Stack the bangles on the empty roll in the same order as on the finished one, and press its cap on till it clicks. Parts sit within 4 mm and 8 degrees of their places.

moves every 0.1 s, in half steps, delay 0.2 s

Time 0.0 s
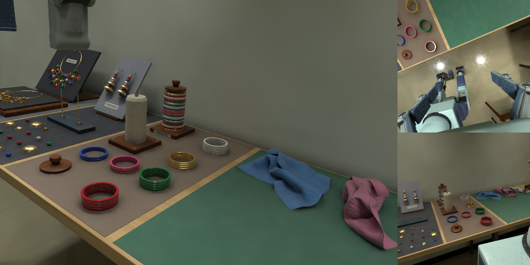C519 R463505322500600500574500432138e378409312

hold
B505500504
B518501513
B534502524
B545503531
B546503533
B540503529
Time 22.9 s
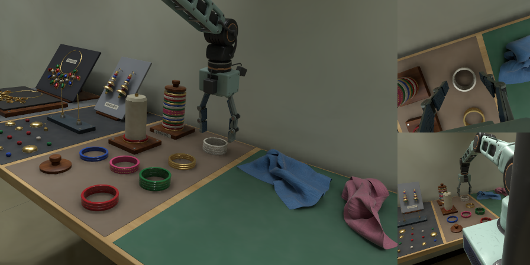C519 R518573463508599511579500439089e459475391

R500516500
hold
hold
hold
R500500500500500500475
hold
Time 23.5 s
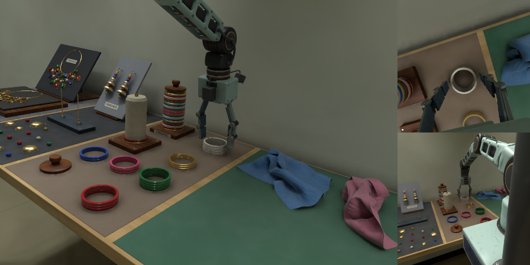C519 R518578463508599511579500439089e459477391

hold
hold
hold
hold
R497494500
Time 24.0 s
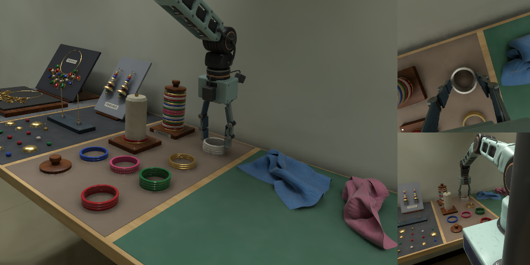C519 R518578463508599511579500439071e459477391

R496480501500500500490
R483460501e494462490
R462440498e483432483
R442426497e470412483
R425420498e459408483
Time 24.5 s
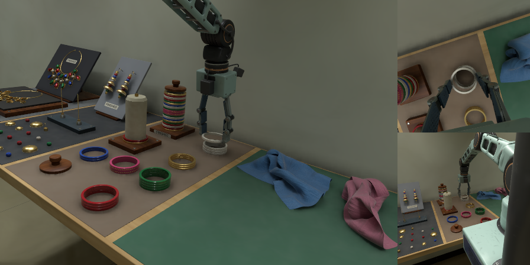C519 R515572463508599511579500439071e459473390

R416424498e453412482
R411428497e448418482
R408434497e448428482
R404440498e446434480
R399446499498500501500
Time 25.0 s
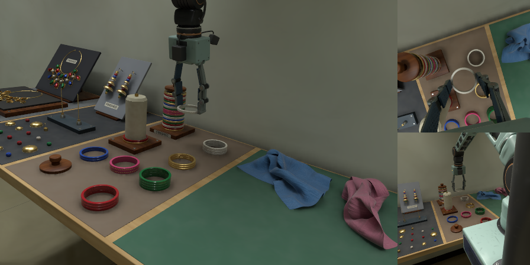C519 R494552462509599512579500439071e447448385

R397456499
R402474499
R409494498
R431506499
R456510501
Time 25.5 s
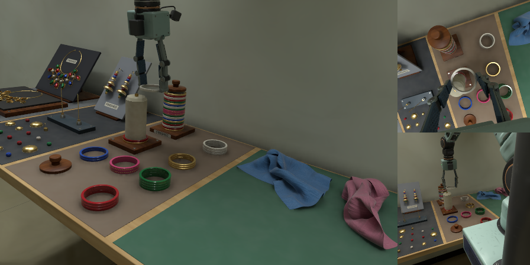C519 R467540462509599511579500439071e432433380

R479510500
R493506501
R497502500
hold
hold
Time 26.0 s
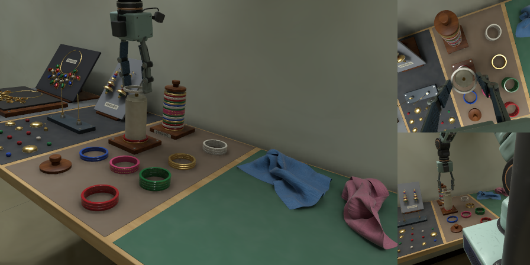C519 R459542461508599511579500439071e427430380

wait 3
R501512502
R501524502
R500532500
R500534500
R500544500
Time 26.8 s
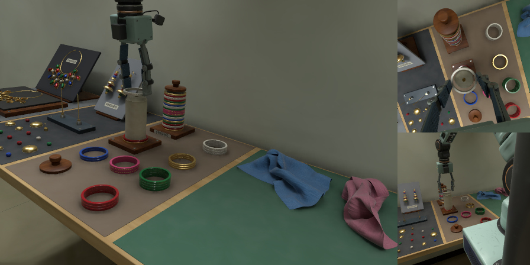C519 R459545462508599511579500439071e428431381

R498556501
R500566503
R500570500
R500570500
R500566500
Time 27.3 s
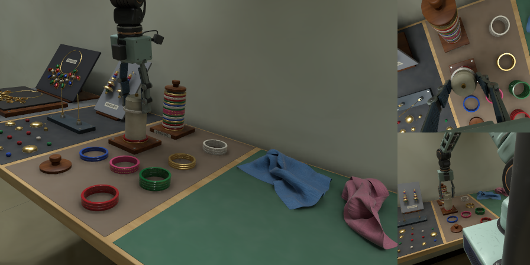C519 R459558462508599511579500439071e430436386

R501554502
R500542500
R500526500
R500516500
hold
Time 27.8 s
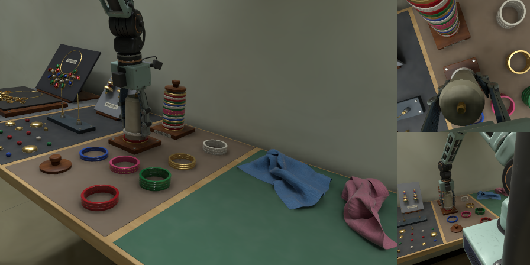C519 R459574461508599511579500439071e433444392

hold
hold
R500502500500500500519
hold
hold
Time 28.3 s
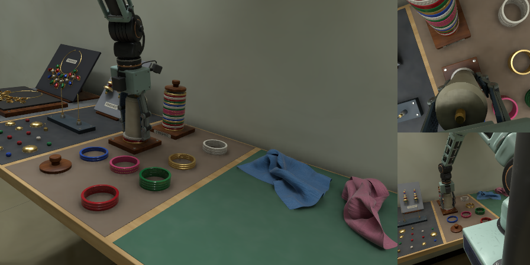C519 R459576461508599511579500439071e433445393

hold
hold
hold
R496498495
R491496487
R483490467
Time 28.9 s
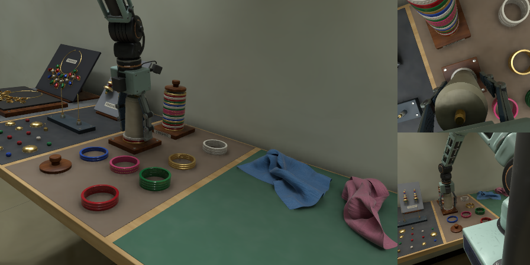C519 R459576461508599511579500439090e433445393

R476486444498500501500
R475486421497500503500
R481486406497500503500
R487488398494500502500
R493490396493500504500
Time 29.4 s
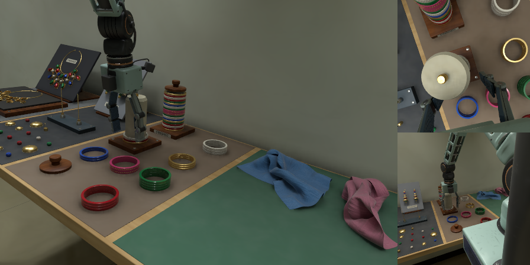C519 R454574450508599510579500439090e430437387

R498492396492500506500e513468444
R502494398492500506500e517474443
R507496394494500505500
R510498394494500505500
R511502396493502504500
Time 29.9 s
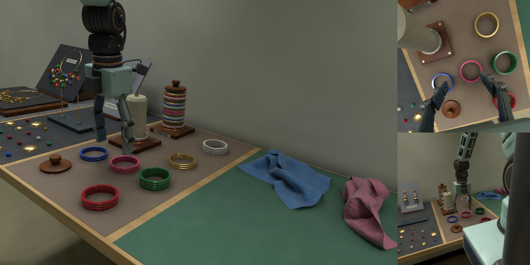C519 R453571422504600506579500439090e431427372

R511506399493502504500
R511508404493500504500
R511510417
R508514438497500503500
R504512465
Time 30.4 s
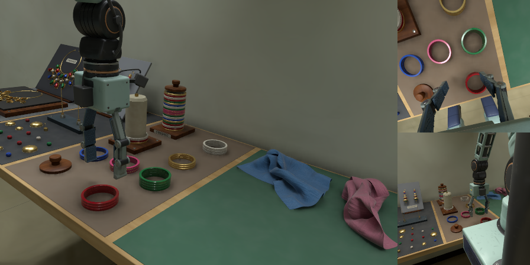C519 R456571394501600501579500438090e433423359

R501508483
R501504492
hold
hold
hold
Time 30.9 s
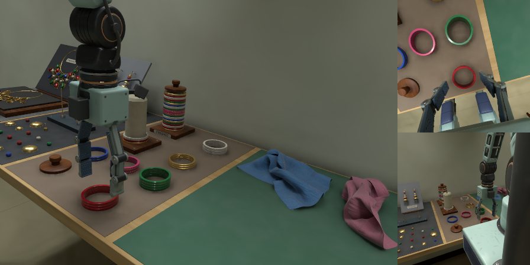C519 R457574385500600500579500439090e436423356

hold
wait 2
R500510500
R500518500
R501522502
R501522502
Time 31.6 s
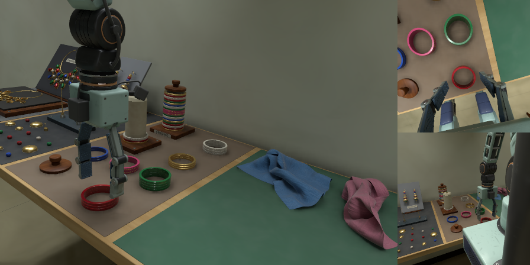C519 R457575385500600500579500438090e436423357

R500518500
R500510500
R500504500
hold
hold
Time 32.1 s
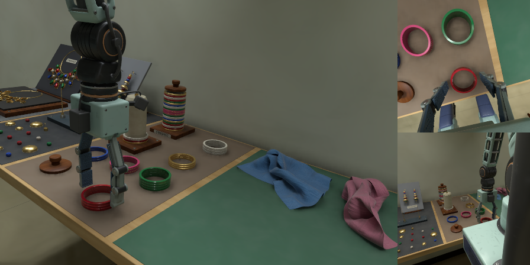C519 R457580385500600500579500438090e439426360

hold
R498500501500500500478
hold
R500500500
hold
hold
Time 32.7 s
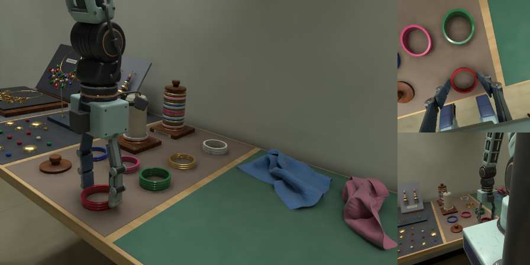C519 R457580385500600500579500438074e439426361

hold
R500494500500500500496
R500484503
R499468517
R500452537
R502440558
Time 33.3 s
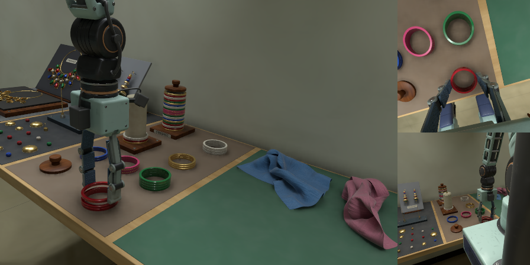C519 R457577386500600500579500438070e438425360

R503436574500500500500
R502438582
R503442584
R504444588
R504446591
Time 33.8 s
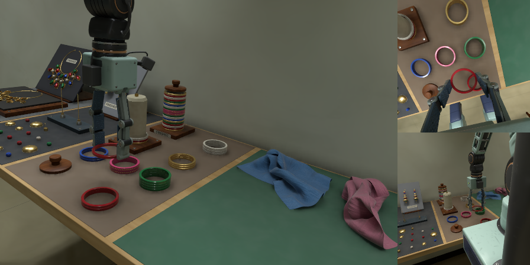C519 R457561404500600500579500438070e430420358

R503450590
R503452592
R502456595
R505460598
R505466601
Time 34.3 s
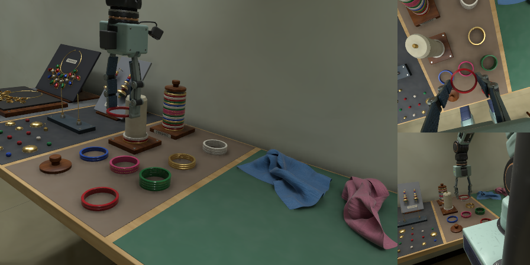C519 R458547428500600499579500438070e428422364

R505474601e519536550
R504486594
R503500581
R502508561
R501510536
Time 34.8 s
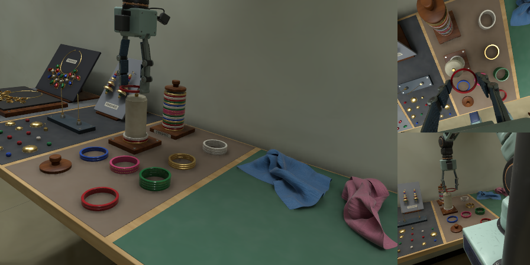C519 R459540454499600499579500438070e432431378

R501508517
R501504507
R501502504
hold
hold
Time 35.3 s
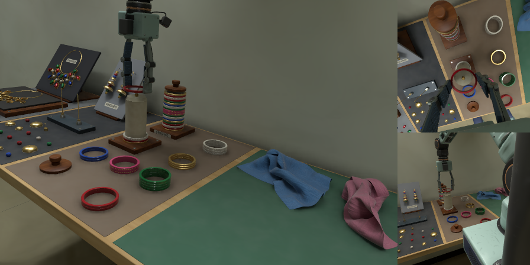C519 R459542462500600500579500438070e434437384

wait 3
R498510501
R498522501
R501532502
R500536500
R500544500
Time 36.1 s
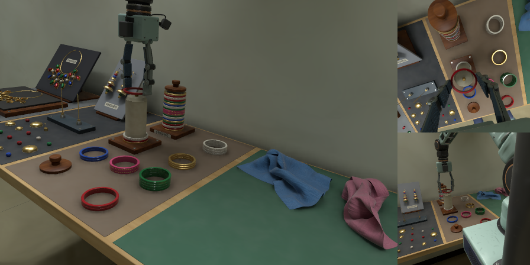C519 R459545462500600500579500438070e434438385

R500550500
R501562502
R503568500
R502568499
R500562500
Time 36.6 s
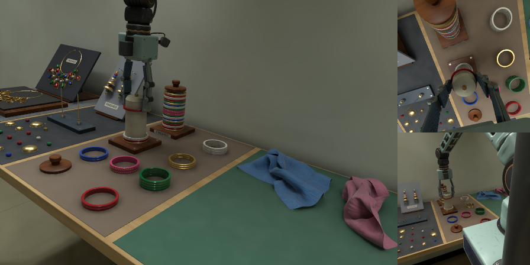C519 R459558462500600500579500438070e436443389

R498552501
R500540500
R500526500
R500516500
hold
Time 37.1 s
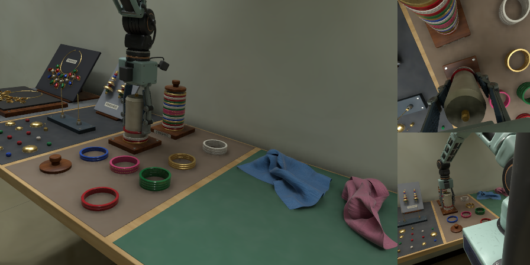C519 R459573462500600500579500438070e438450394

R500502500
hold
hold
R500500500500500500519
hold
hold
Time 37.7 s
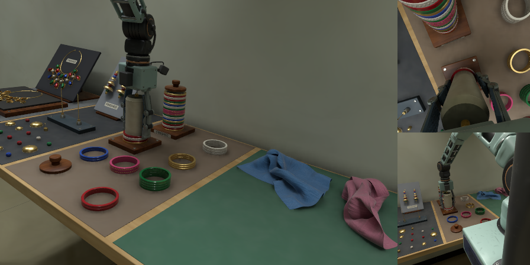C519 R459575462500600500579500438070e438451394

hold
hold
hold
R496498495
R488494486
R479490473
